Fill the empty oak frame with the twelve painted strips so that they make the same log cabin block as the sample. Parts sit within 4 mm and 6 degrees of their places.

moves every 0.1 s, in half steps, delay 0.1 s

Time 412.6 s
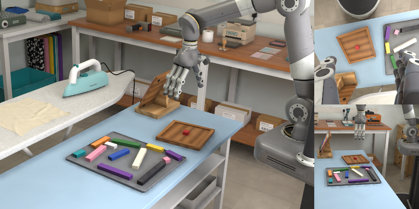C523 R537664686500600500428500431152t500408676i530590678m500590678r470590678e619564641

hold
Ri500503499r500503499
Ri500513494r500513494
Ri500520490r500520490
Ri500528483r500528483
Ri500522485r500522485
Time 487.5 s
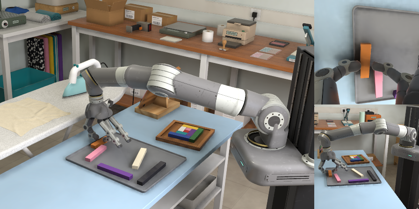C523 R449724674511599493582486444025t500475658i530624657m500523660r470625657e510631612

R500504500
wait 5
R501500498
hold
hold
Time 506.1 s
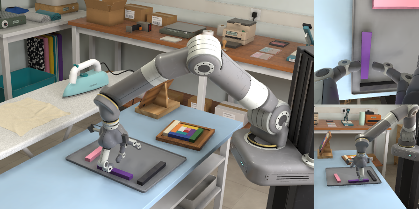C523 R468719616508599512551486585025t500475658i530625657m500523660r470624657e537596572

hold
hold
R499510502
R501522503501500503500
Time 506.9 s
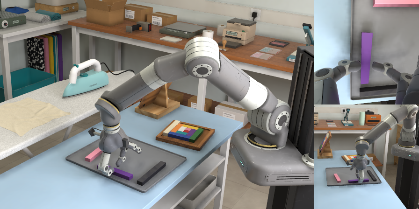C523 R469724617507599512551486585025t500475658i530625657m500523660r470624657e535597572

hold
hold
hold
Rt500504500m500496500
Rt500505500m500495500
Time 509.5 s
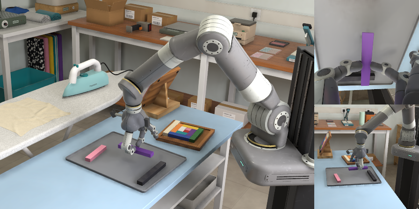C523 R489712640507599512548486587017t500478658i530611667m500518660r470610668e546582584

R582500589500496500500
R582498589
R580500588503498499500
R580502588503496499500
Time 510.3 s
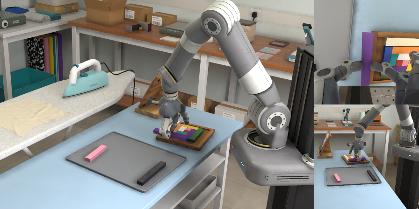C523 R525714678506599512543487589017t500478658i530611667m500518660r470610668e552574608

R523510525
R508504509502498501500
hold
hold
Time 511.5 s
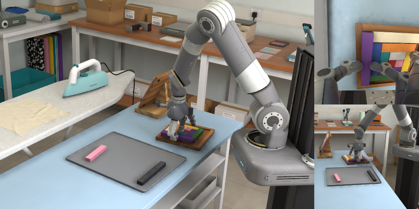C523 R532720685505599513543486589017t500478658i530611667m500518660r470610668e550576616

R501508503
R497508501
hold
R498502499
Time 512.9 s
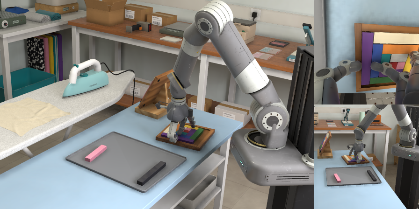C523 R531722686505599513543486589022t500476658i530612667m500521660r470610667e548577617

Ri500508493r500509493
Ri500504496r500506495
Ri500503497r500505496
R500498500i500503497
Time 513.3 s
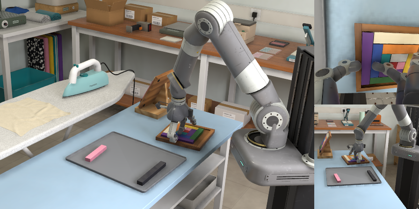C523 R531722686505599513543486589025t500475658i530618662m500523660r470622659e548577617

hold
R500492500i500503497
R498478499499498497500i500505496
R487470494499492497500
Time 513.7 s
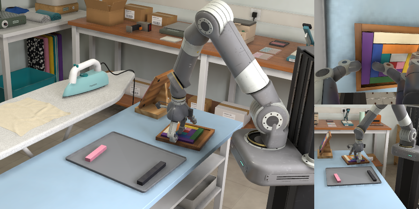C523 R531721686505599513543486589025t500475658i530616664m500523660r470625657e549577617

R466472487498482499500i500505496
R439480475500468500500i500505496
R407486463500452500500i500504496
R387492452500440500500
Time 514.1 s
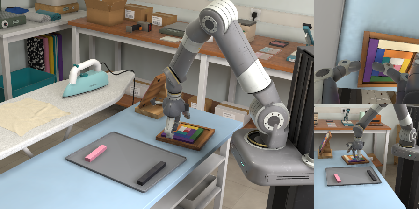C523 R524715683504599513530486594025t500475658i530621660m500523660r470625657e552575613

R381496452500436500500i500504496
R381500452500436500500
R380500449500438500500
R380500449499438502500
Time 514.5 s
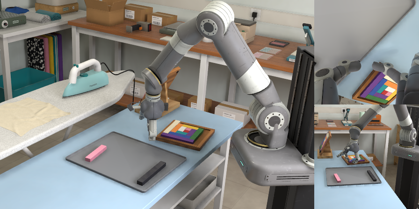C523 R498714672498599514483486598025t500475658i530621660m500523660r470625657e548577610

R381500452499436502500
R381502452499436502500
R379506451497436501500i500505496
R385512453497440501500
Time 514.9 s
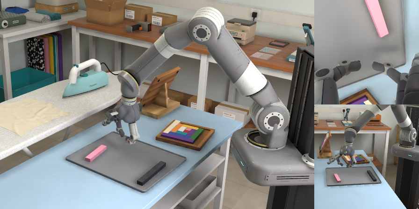C523 R472714661492599512439486578025t500475658i530621660m500523660r470625657e540583611

R396518459499444502500i500503497
R418518466499456504500
R452514480499476504500
R479508493499490502500
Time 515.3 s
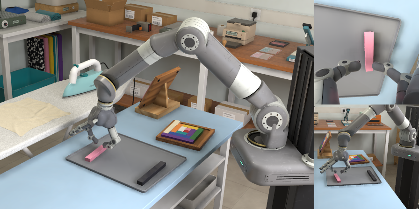C523 R449718651489599507413487547025t500475658i530625657m500523660r470625657e531592614

R494502500499496502500
hold
hold
hold
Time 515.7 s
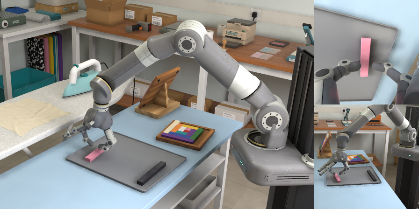C523 R446719650488599506410487542025t500475658i530625656m500523660r470625657e530594615

R500512500
R501522503502502501500
R501526503
R499522502
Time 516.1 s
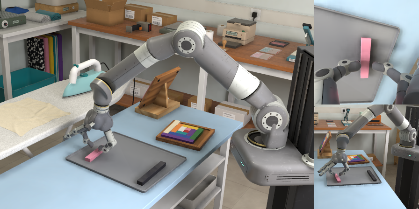C523 R446721651488599506411486543025t500475658i530625656m500523660r470625657e529595615

R500516500499500502500
R500512500
hold
hold
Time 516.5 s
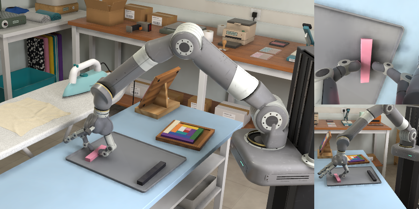C523 R446725651487599506411485543025t500475658i530625656m500523660r470625657e528596616

hold
Rt500505500m500495499
hold
Rm500495500
Rt500503500m500495500
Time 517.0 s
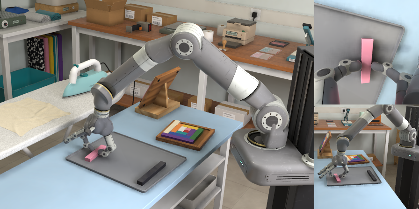C523 R446725651487599506411485543019t500478658i530625656m500520660r470625657e528596616

Rt500499499i500499501m500498499
Rt500500499i500494505m500497498r500496503
Ri500493506r500495505
Rt500502499i500493506m500497498r500493506
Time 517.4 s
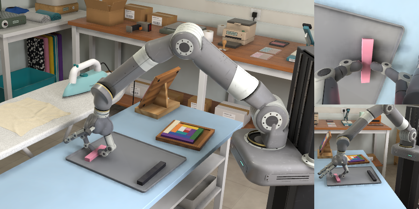C523 R446725651487599506411485543018t500478658i530624658m500519660r470624658e528596616

Ri500492506m500497499r500492506
Ri500493505r500495504
Rr500496503
R500486500i500497502r500496503
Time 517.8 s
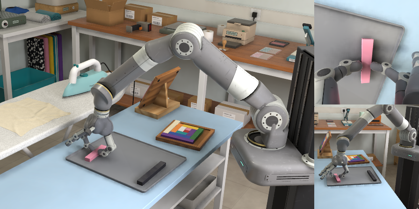C523 R446725651487599506411485543017t500478657i530614665m500519660r470615665e528596616

R500460500499500497500r500497502
R505446504499498497500
R512448508500494500500
R533462522500486500500i500499501r500499501
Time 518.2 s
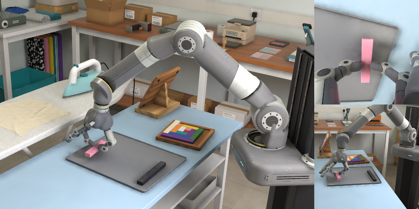C523 R447718651487599506411486543017t500478657i530612667m500518660r470612667e530593615

R560474541500474500500
R586486558500464500500
R601494565498458499500r500501499
R604498566498454499500
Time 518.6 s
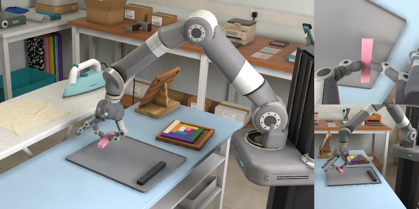C523 R459712659486599504404485525017t500478658i530611668m500518660r470611668e540585622

R606500569498454499500
R605500571501456498500t500502500r500499500
R606500569501456498500
R606500569499454497500
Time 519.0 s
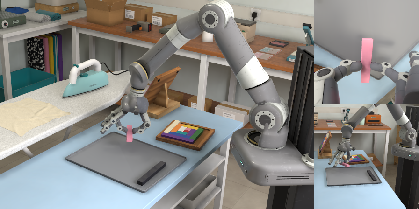C523 R482712674486599499401485491017t500478658i530611668m500518660r470612667e554578635

R606500569498454499500
R606500569500456500500
R606500569501456498500
R604498568501454498500
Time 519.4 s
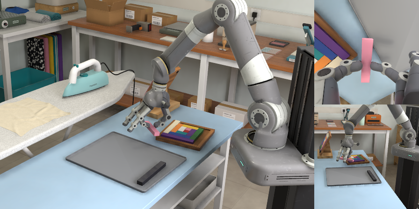C523 R506712689487599494411485458017t500478658i530611668m500518660r470611667e567575645

R605500571498454499500
R606502569498456499500
R606506569501456498500
R600512567501456498500
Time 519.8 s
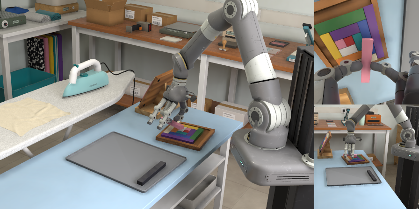C523 R529712704490599490430485430017t500478658i530611668m500518660r470611667e578575654

R594520561501460498500
R573520547500470500500
R544514527500482500500
R519506513503490499500
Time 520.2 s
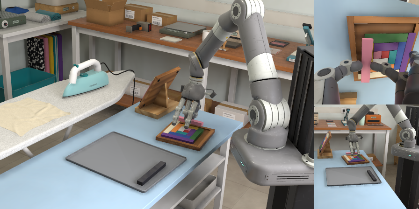C523 R549715717493599487454485412017t500478658i530611668m500518660r470611667e586579663

hold
hold
R500500500
hold
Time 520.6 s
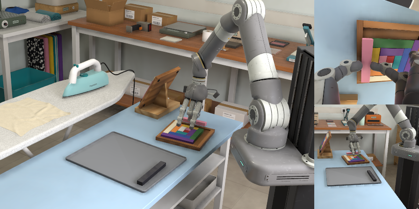C523 R551716719494599488458486410017t500478658i530611668m500518660r470611667e587579664

R500504500500502500500
R500508500
R500512500
R500512500
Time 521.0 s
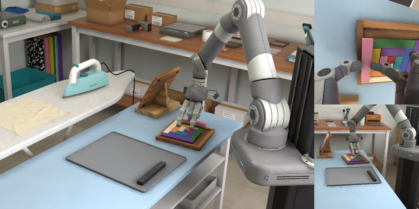C523 R551718719494599488457486411017t500478658i530611668m500518660r470611667e586580664

R499510497
R493506496
R493504496
R497504497
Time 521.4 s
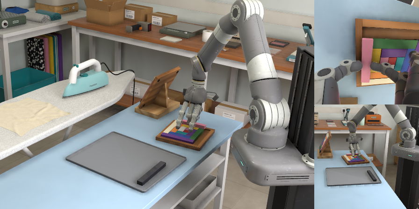C523 R550720719494599488457486411017t500478658i530611668m500518660r470611667e586581665

R500506500
R500508500
R500508500
R500506500
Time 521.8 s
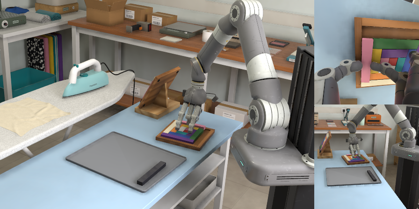C523 R550721718494599488457486411017t500478658i530611668m500518660r470611667e585581666

R501504503
hold
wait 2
Rt500501499m500498499
Rt500500499m500500501
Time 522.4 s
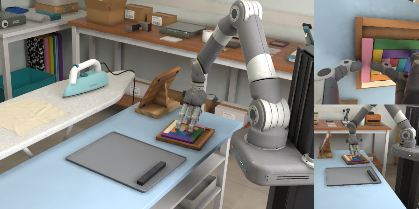C523 R550722719494599488457486411017t500478658i530611668m500518660r470611667e585582667

Rt500498500m500502500
Rt500497500m500503500
Rt500496500m500504499
Ri500507495r500507495
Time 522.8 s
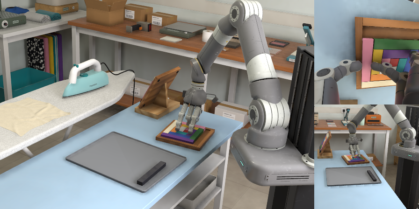C523 R550722719494599488457486411021t500477658i530611668m500520660r470611667e585582667

Rt500499500i500510492m500502500r500510493
Ri500511492r500510493
Ri500508494r500508494
Ri500505496
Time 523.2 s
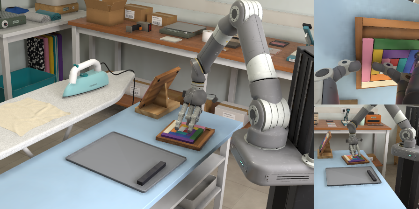C523 R550722719494599488457486411025t500475658i530621660m500523660r470621660e585582667

Ri500502498r500502498
Rr500501499
R501490498i500502498
R499476497
R494470487500506500500i500504496
